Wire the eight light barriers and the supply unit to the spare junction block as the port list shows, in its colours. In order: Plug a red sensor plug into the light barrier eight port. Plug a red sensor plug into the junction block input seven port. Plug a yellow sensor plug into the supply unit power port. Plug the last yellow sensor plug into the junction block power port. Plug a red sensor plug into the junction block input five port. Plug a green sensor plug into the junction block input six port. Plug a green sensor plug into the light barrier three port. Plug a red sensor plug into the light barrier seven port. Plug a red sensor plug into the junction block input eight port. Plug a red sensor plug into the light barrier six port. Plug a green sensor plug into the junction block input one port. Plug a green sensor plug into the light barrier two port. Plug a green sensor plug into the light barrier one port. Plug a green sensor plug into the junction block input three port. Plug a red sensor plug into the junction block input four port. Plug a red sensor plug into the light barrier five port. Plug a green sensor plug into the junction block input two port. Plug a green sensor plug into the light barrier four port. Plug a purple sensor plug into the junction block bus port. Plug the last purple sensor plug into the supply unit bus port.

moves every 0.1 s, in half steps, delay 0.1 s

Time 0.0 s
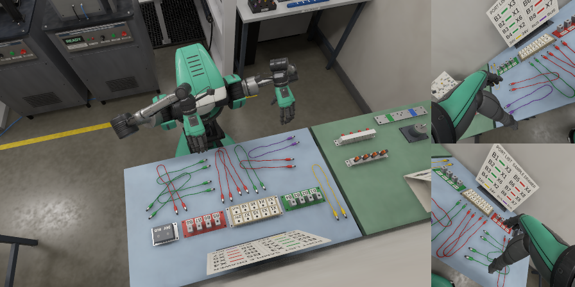C563 R476716369499600500534500406096t515488623i521606624m504606625r487607622l472604602e394709382 L564724407500600500466499594096t515512623i521394624m504394625r487393622l472396602e590736479

hold
R499496501 L499496501
R500488503e504496496 L500488503e502494496
R498478504e507488493 L498478504e502484496
R498468504499500499500e504478496 L498468504499500499500e500474500
R497462505e501468501 L497462505e498464504
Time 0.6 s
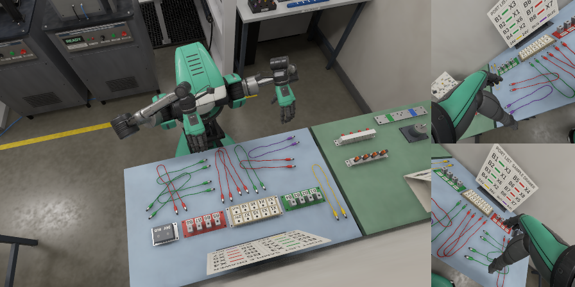C563 R476713369500600500534500406096t515488623i521606624m504606625r487607622l472604602e395707381 L564721408500600500466500594096t515512623i521394624m504394625r487393622l472396602e590733478

R498454504e503462503 L498454504e497458503
R499448501e505456506 L499448501e497452500
R500446500499500501500e507454507 L500446500e496452498
R500452500e502456509 L500452500499500501500e496454504
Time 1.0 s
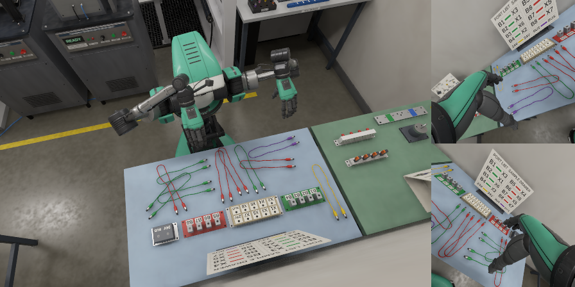C563 R476703370500600499534499406096t515488623i521606624m504606625r487607622l472604602e396698382 L564710409500600500466500594096t515512623i521394624m504394625r487393622l472396602e589723478

R500456500e500458508 L500456500e495456507
R500458500e497460508 L500458500e495456507
R500456500e498458510 L500456500e496456504
R500460500e497460508 L500460500e495458507
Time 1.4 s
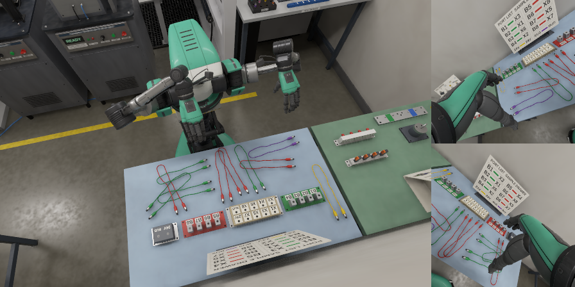C563 R476693370500600499534499406096t515488623i521606624m504606625r487607622l472604602e396689384 L564701409500600499466501594096t515512623i521394624m504394625r487393622l472396602e588714479

R500458500e500460508 L500460500e495456507
R500458500e500460508 L500460500e496456504
R500460500e497460508 L500460500e496458504
R500458500e498458510 L500458500e496456504
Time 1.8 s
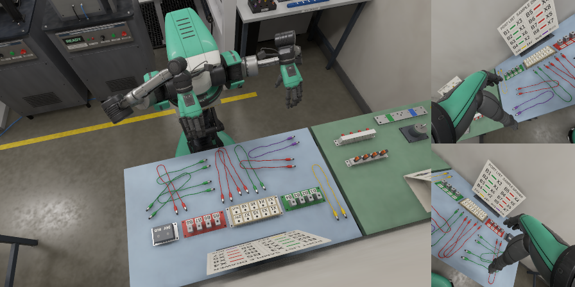C563 R476685370500600499534499406096t515488623i521606624m504606625r487607622l472604602e395681386 L564692409500600499466501594096t515512623i521394624m504394625r487393622l472396602e587705480

R500458500e500458508 L500458500e496456504
R500456500e500458508 L500456500e496456501
R500458500e500458508 L499458499e496456501
R501460499e498460507 L499460499e497458503
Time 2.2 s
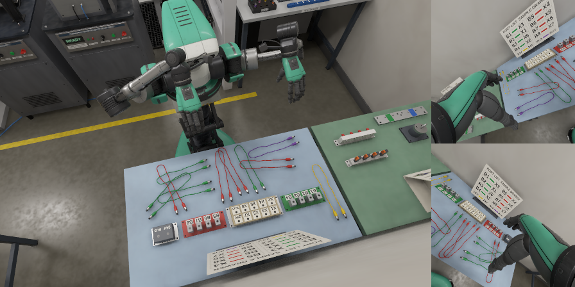C563 R476676370500600499534499406096t515488623i521606624m504606625r487607622l472604602e395672388 L564683409500600499466501594096t515512623i521394624m504394625r487393622l472396602e586696481

R500456497e501458507 L501456499e496456501
R500456497e500458508 L501456499e496456501
R500462500e498460507 L500462500501500499500e496460501
R500460500e500460506 L500460500e496460498
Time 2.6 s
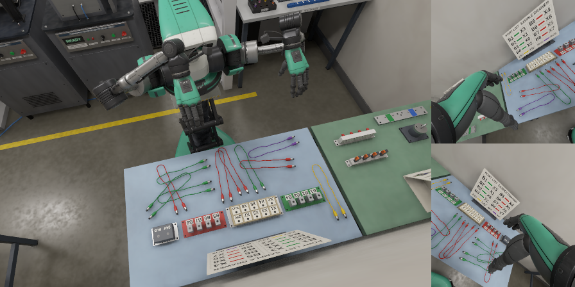C563 R476667370500600499534499406096t515488623i521606624m504606625r487607622l472604602e395664390 L564675408500600499466501594096t515512623i521394624m504394625r487393622l472396602e586687481

R500456500e500458506 L499456499500500500500e496458498
R499456499501500499500e501458504 L499456499e496458498
R500456497e501458504 L501456499e497458497
R500456497e503456506 L501456499e497458497
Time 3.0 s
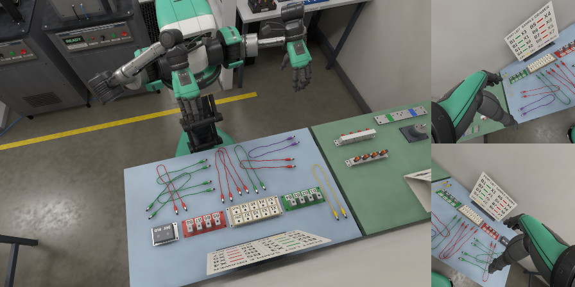C563 R476658370500600499534500406096t515488623i521606624m504606625r487607622l472604602e395655391 L564666408500600500466500594096t515512623i521394624m504394625r487393622l472396602e585679480

R501460499e503458503 L501458499e496462496
R500460500501500501500e503460503 L499460499e497462494
R500462500e501460501 L499462499e499464496
R500470497e497466500 L500470500e500468500
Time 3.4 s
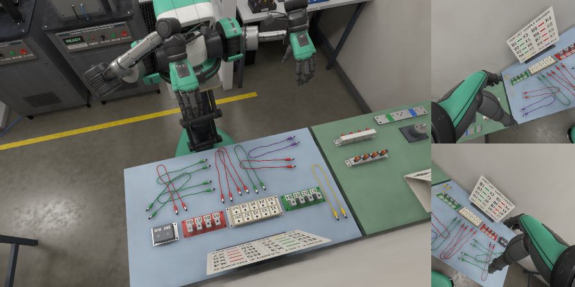C563 R476650369500600500534500406096t515488623i521606624m504606625r487607622l472604602e396646391 L564657408500600500466500594096t515512623i521394624m504394625r487393622l472396602e584671479

R500478497e499476499 L500480500501500501500e500480497
R500490500 L501490499e499492493
R500496500 Le499504490
hold
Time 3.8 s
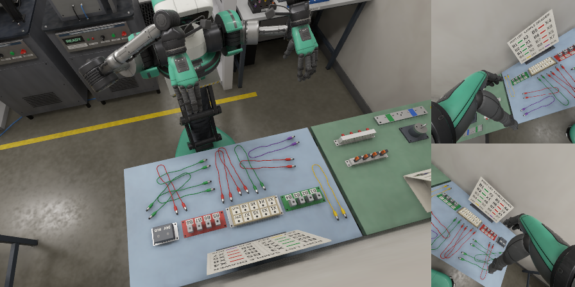C563 R476646369499600500534500406096t515488623i521606624m504606625r487607622l472604602e396643391 L564654408499600500466499594096t515512623i521394624m504394625r487393622l472396602e584669479

hold
hold
hold
hold
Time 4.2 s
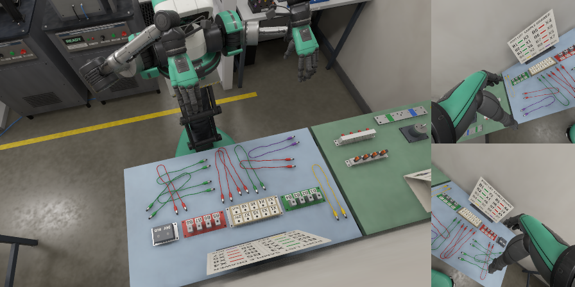C563 R476646369499600500534500406096t515488623i521606624m504606625r487607622l472604602e396643391 L564654407499600500466499594096t515512623i521394624m504394625r487393622l472396602e584669478

Li499500500m500513500r500505501
Li496500500m500539491r500528499l501515506
Li495500500m501556468r501560478l505546502
Li496500500m502546454r502558452l507563477
